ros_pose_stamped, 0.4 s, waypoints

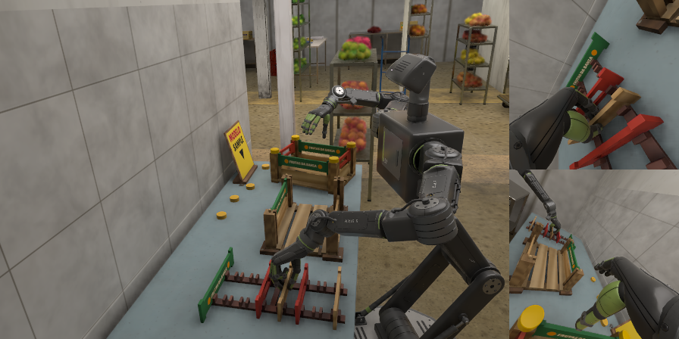R 280 -364 277, 30 28 -91, 67 62 41, 96, tips 15 -12 123, 21 106 124, 4 106 125, -13 107 122, -28 104 102. L 523 314 48, 11 30 -95, -95 33 -1, 7, tips 15 -34 124, 24 -55 126, 7 -56 125, -10 -40 66, -22 -39 59. Base. Camera 618 1231 804, -3 -92 -39, -100 7 -7
right_pose: {position: {x: 0.2801, y: -0.3643, z: 0.2765}, orientation: {x: 0.391, y: 0.896, z: 0.192, w: 0.082}}
right_gripper: {position: 0.0960}
right_thumb: {thumb_x: 0.0149, thumb_y: -0.0120, thumb_z: 0.1231}
right_index: {index_x: 0.0211, index_y: 0.1057, index_z: 0.1242}
right_middle: {middle_x: 0.0040, middle_y: 0.1063, middle_z: 0.1253}
right_ring: {ring_x: -0.0125, ring_y: 0.1067, ring_z: 0.1216}
right_little: {little_x: -0.0281, little_y: 0.1044, little_z: 0.1022}
left_pose: {position: {x: 0.5225, y: 0.3143, z: 0.0480}, orientation: {x: -0.573, y: 0.803, z: 0.093, w: 0.135}}
left_gripper: {position: 0.0070}
left_thumb: {thumb_x: 0.0151, thumb_y: -0.0336, thumb_z: 0.1244}
left_index: {index_x: 0.0243, index_y: -0.0551, index_z: 0.1261}
left_middle: {middle_x: 0.0067, middle_y: -0.0560, middle_z: 0.1251}
left_ring: {ring_x: -0.0097, ring_y: -0.0400, ring_z: 0.0657}
left_little: {little_x: -0.0217, little_y: -0.0389, little_z: 0.0592}
base: {forward: 0.0000, left: 0.0000, turn_left: 0.000}

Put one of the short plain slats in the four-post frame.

right_pose: {position: {x: 0.2803, y: -0.3642, z: 0.2765}, orientation: {x: 0.391, y: 0.896, z: 0.192, w: 0.082}}
left_pose: {position: {x: 0.5218, y: 0.3143, z: 0.1066}, orientation: {x: -0.571, y: 0.804, z: 0.093, w: 0.135}}
left_gripper: {position: 0.0000}
left_thumb: {thumb_x: 0.0166, thumb_y: -0.0514, thumb_z: 0.1189}
left_index: {index_x: 0.0220, index_y: -0.0482, index_z: 0.1223}
left_middle: {middle_x: 0.0058, middle_y: -0.0470, middle_z: 0.1217}
left_ring: {ring_x: -0.0097, ring_y: -0.0402, ring_z: 0.0619}
left_little: {little_x: -0.0207, little_y: -0.0399, little_z: 0.0562}
base: {forward: 0.0001, left: 0.0002, turn_left: 0.000}
